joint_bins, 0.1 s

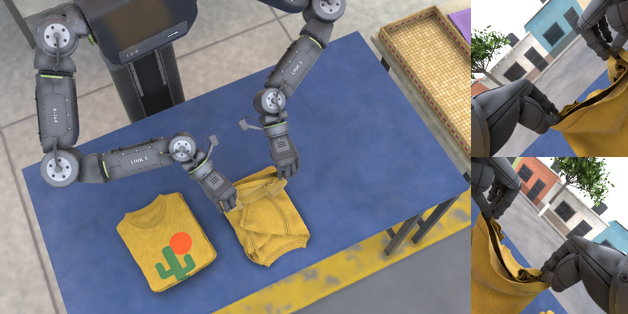R joints 52 31 -76 110 3 -66 70, 547 -20 956, 36 10 -93, 90 22 37, 0, tips 10 27 102, 17 34 102, 4 35 103, -11 38 102, -24 39 92. L joints 62 50 -89 115 7 -53 79, 549 128 955, 36 -9 -93, -90 23 -37, 0, tips 13 -27 103, 18 -37 104, 4 -33 103, -11 -38 102, -23 -40 92. Torso joints 788. Base. Camera 1015 -227 2268, -40 19 -90, 51 86 -4

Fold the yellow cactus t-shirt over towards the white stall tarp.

128 126 128 124 128 130 128 0 128 128 128 128 128 128 128 128 128 128 128 128 128 128 128 128 127 128 125 128 131 128 0 128 128 128 128 128 128 128 128 128 128 128 128 128 128 128 128 128 128 128
